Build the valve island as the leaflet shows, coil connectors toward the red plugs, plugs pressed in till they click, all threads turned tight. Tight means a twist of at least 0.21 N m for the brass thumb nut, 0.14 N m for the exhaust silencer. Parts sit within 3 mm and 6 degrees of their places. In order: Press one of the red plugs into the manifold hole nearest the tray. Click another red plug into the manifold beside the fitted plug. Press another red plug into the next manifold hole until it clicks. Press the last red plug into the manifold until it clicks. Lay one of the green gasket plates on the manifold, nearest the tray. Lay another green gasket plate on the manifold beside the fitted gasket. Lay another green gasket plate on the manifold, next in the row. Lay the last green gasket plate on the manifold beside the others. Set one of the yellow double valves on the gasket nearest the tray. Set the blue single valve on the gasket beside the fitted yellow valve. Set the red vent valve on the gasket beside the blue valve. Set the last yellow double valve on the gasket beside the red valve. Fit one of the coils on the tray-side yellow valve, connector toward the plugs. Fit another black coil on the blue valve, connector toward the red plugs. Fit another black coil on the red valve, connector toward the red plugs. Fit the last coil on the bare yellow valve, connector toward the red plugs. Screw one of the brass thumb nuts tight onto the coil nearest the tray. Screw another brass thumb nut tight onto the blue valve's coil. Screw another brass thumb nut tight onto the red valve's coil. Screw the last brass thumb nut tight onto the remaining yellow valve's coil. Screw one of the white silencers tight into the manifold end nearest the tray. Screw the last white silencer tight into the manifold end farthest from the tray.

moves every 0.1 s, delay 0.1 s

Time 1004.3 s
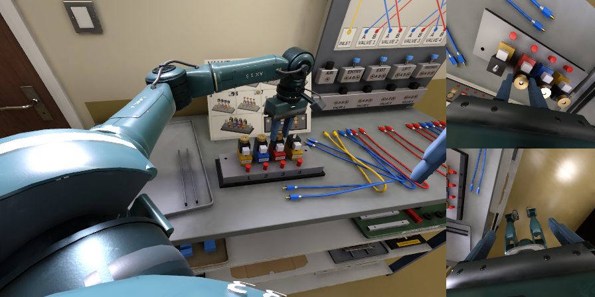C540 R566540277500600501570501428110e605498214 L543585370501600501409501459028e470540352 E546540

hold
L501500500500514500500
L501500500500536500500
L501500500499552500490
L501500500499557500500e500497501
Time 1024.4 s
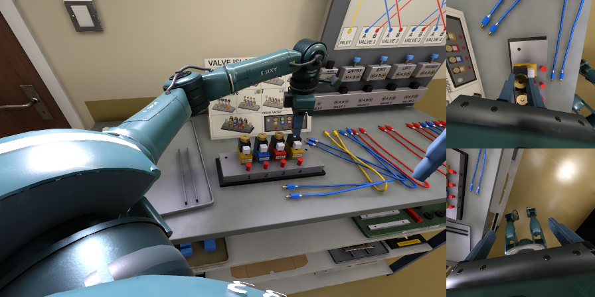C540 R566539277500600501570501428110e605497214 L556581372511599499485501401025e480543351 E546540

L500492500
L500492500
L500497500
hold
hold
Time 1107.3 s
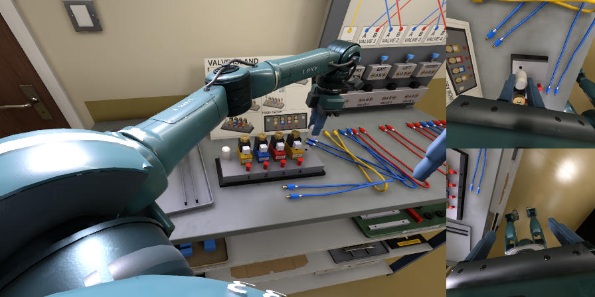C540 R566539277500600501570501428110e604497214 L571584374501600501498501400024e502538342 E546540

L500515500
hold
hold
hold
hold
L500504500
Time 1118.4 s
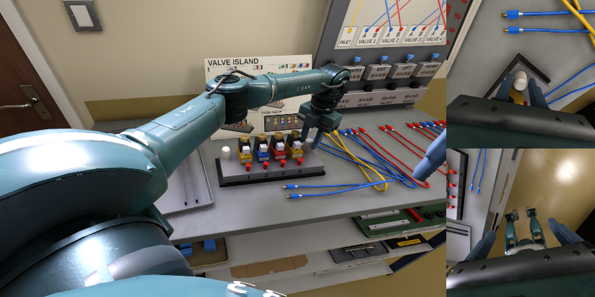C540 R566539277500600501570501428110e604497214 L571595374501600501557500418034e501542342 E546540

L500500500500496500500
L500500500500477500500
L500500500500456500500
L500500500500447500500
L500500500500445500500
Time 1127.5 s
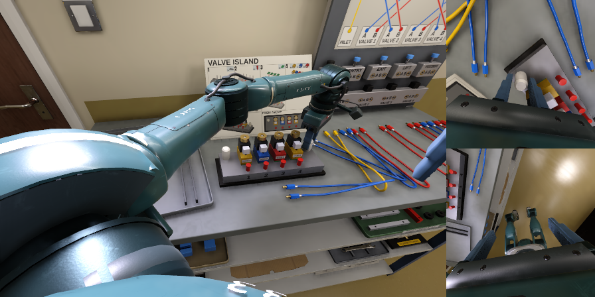C540 R566539277500600501570501428110e604497214 L571596374502600501432502426034e501544342 E546540

L500500500500500500500
hold
L500500500500504500500
L500500500500523500492
L500500500500543500500
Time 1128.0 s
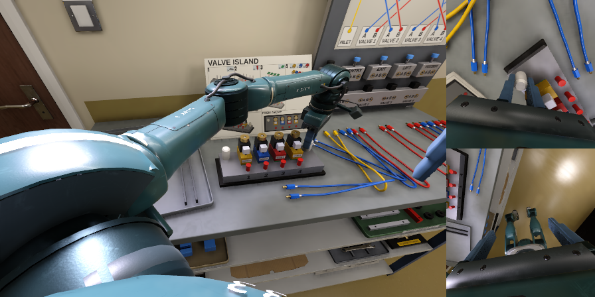C540 R566539277500600501570501428110e605497214 L571596374502600501432502427025e501544342 E546540

L500500500500553500500
L500500500500555500500
L500500500500554500500
L500500500500555500500
L500500500500555500500
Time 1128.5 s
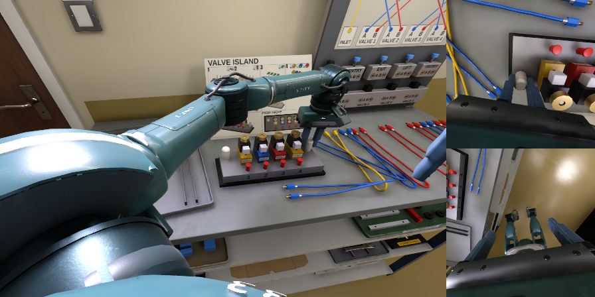C540 R566539277500600501570501428110e604497214 L571596374501600501401501510025e501543342 E546540

L500500500500555500500
L500500500500555500500
L500500500500554500500
L500500500500554500500
L501500500500555500500
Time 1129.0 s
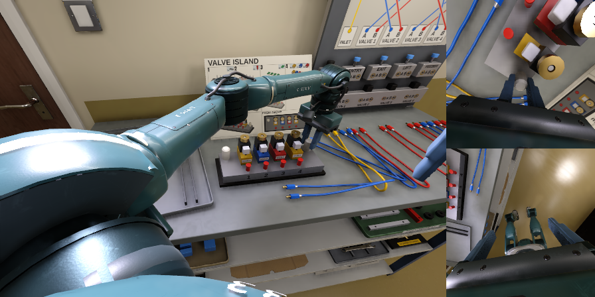C540 R566539277500600501570501428110e605497214 L571596374501600501458500591025e501543342 E546540

L501500500500555500500
L500500500500555499500
L500500500500555500500
L500500500500555500500
L501500500500555500500
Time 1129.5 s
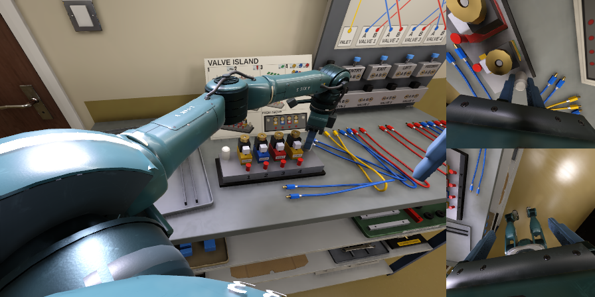C540 R566539277500600501570501428110e604497214 L571596374501600501556498583025e501543342 E546540

L501500500500555500500
L500500500500554500500
L500500500500555500500
L500501500500555500500
L500501500500555500500
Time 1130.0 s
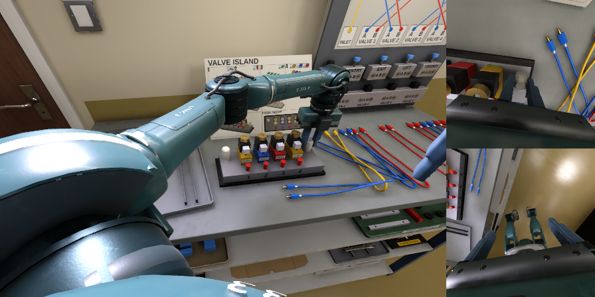C540 R566539277500600501570501428110e604497214 L571596374501600501600499495025e501542342 E546540

L500501500500555500500
L500501500500551500500
L500500500500532500500
hold
hold
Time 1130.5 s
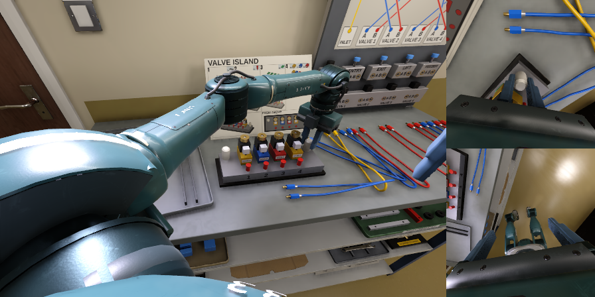C540 R566539277500600501570501428110e605497214 L571596374502600501559500419025e501542342 E546540

L500500500500500500500
hold
L500500500500500500510
L500500500500500500509
hold
hold
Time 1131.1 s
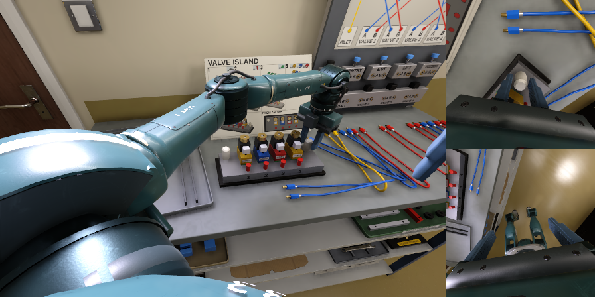C540 R566539277500600501570501428110e605497214 L571596374502600501558500418034e501542342 E546540

L500500500500496500500
L500500500500477500500
L500500500500457500500
L500500500500447500500
L500500500500445500500
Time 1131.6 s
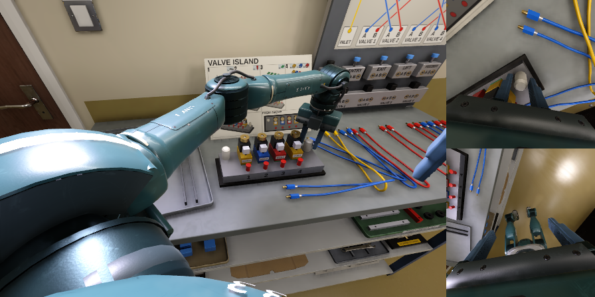C540 R566539277500600501570501428110e605497214 L571596374501600501587499450034e501542342 E546540

L500500500500445500500
L500501500500446500500
L500501500500445500500
L500500500500445500500
L500500500500445499500
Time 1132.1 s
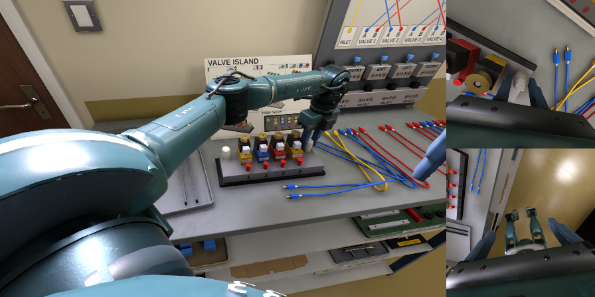C540 R566539277500600501570501428110e604497214 L571596374501600501587499549034e501543342 E546540

L500500500500446499500
L500500500500446500500
L500500500500445500500
L500500500500445500500
L500500500500445500500
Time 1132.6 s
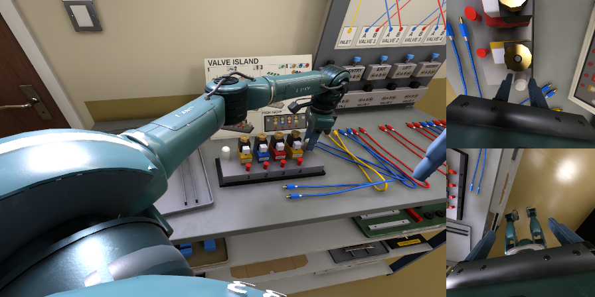C540 R566539277500600501570501428110e604497214 L571596374502600501503499600034e501543342 E546540

L500500500500446500500
L500500500500446500500
L500500500500445500500
L500500500500445500500
L500500500500445500500
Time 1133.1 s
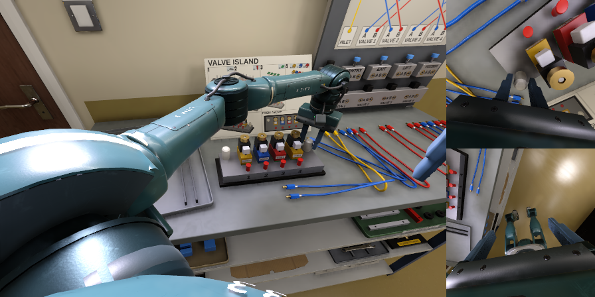C540 R566539277500600501570501428110e605497214 L571596374501600501416500554034e501543342 E546540

L500500500500445500500
L500500500500445500500
L500500500500446500500
L500500500500445500500
L500500500500449500500
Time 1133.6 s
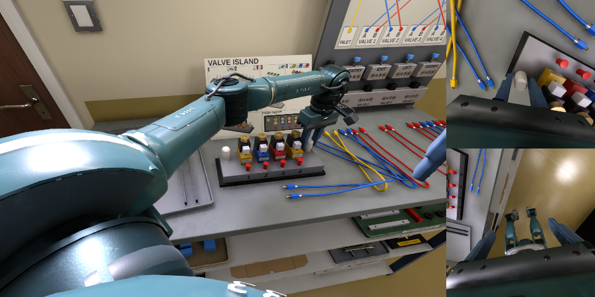C540 R566539277500600501570501428110e604497214 L571596374501600501410502456034e501544342 E546540

L500500500500468500500
L500500500500489500485
hold
hold
hold
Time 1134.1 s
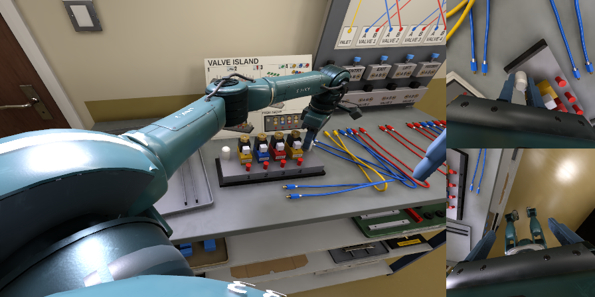C540 R566539277500600501570501428110e605497214 L571596374501600501434502425025e501544342 E546540

L500500500500504500500
L500500500500523500492
L500500500500544500500
L500500500500554500500
L500500500500556500500
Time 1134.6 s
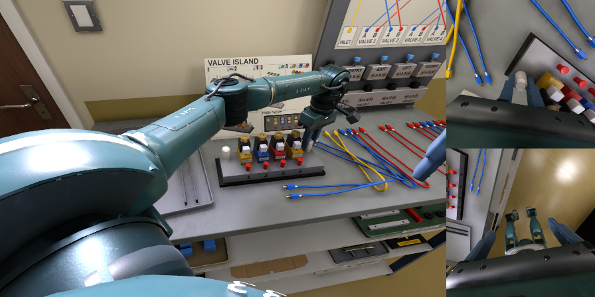C540 R566539277500600501570501428110e605497214 L571596374501600501408502461025e501544342 E546540

L500500500500556500500
L500500500500556500500
L500500500500556500500
L500500500500556500500
L500500500500556500500
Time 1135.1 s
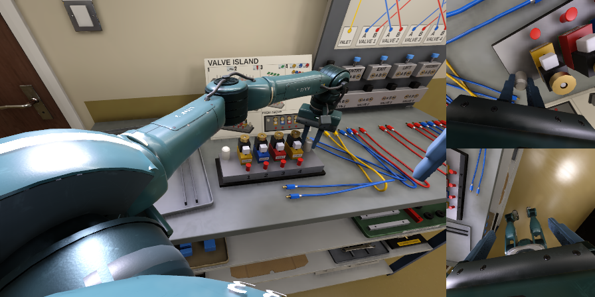C540 R566539277500600501570501428110e604497214 L571596374501600501420500561025e501543342 E546540

L500500500500556500500
L500500500500556500500
L500500500500556500500
L500500500500556500500
L500500500500556500500
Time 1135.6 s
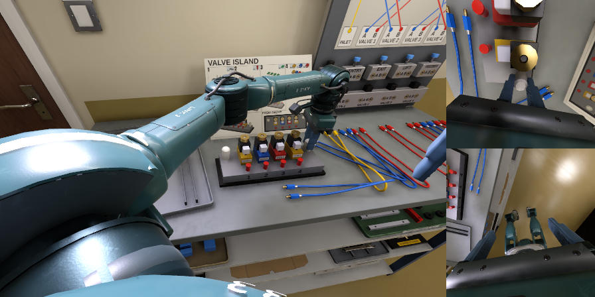C540 R566539277500600501570501428110e604497214 L571596374502600501513499599025e501543342 E546540

L500500500500556500500
L500500500500556500500
L500500500500555500500
L500500500500556500500
L500500500500556500500
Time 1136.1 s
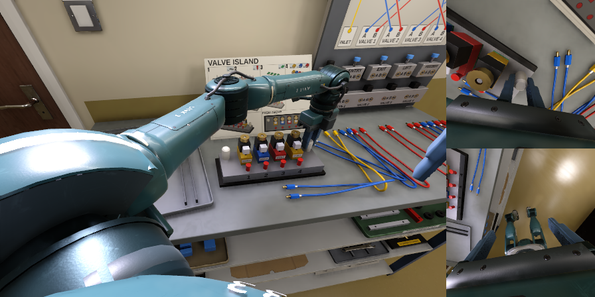C540 R566539277500600501570501428110e604497214 L571596374501600501592498538025e501543342 E546540

L500500500500556500500
L500500500500556500500
L500500500500552500500
L500500500500533500500
L500500500500513500500
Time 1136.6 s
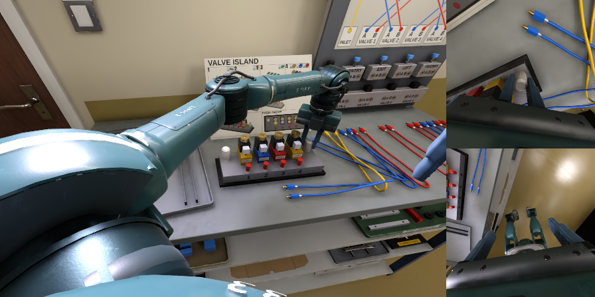C540 R566539277500600501570501428110e604497214 L571596374501600501583499445025e501543342 E546540

hold
hold
L500500500500501500510
L500500500500501500509
hold
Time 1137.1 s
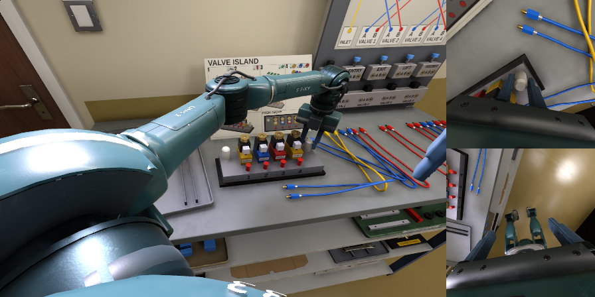C540 R566539277500600501570501428110e605497214 L571596374501600501580499440033e501543342 E546540

hold
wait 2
L500490500
L500479500
L500467500
L499462499
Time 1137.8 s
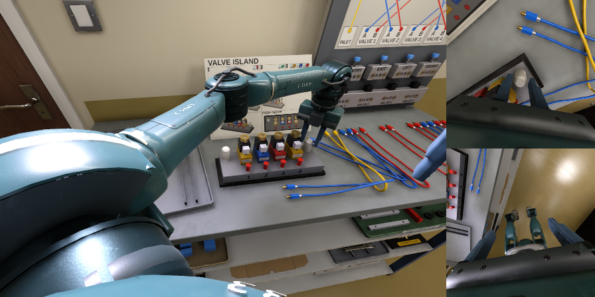C540 R566539277500600501570501428110e604497214 L571592374501600501580499440034e501540342 E546540

L494462497
L486465494500500500527
L475468490
L467470486
L462473484
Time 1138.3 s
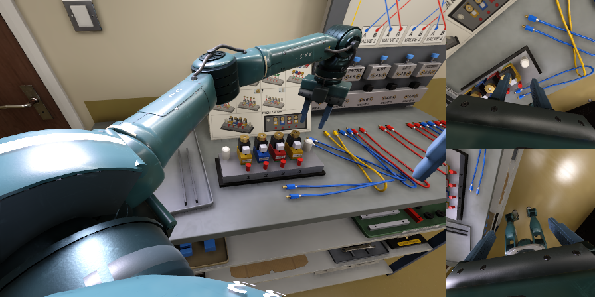C540 R566539277500600501570501428110e604497214 L564572371502600501580499440047e494532346 E546540

L461475483
L461478483e460490507
L463481484e462487504
L469488486
L477495490
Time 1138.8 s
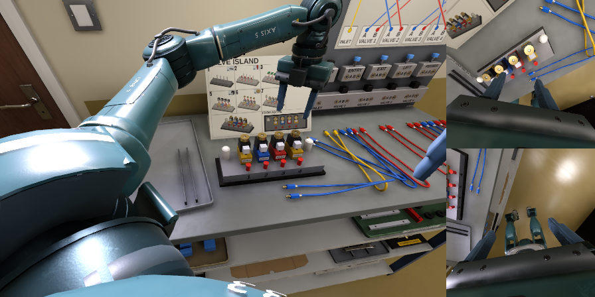C540 R566539277500600501570501428110e605497214 L544559362502600501580499440061e471526351 E546540

L487505494
L496510498
L500508500
L500503500
hold
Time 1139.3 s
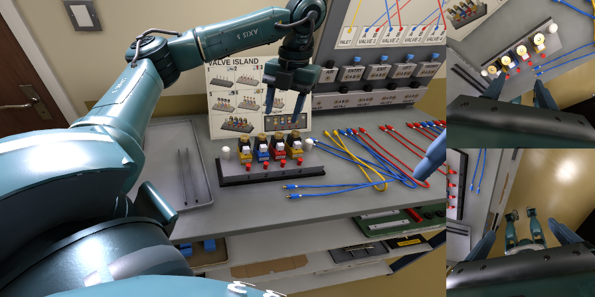C540 R566539277500600501570501428110e604497214 L538561359501600501580499440061e465527351 E546540

hold
hold
hold
hold
hold
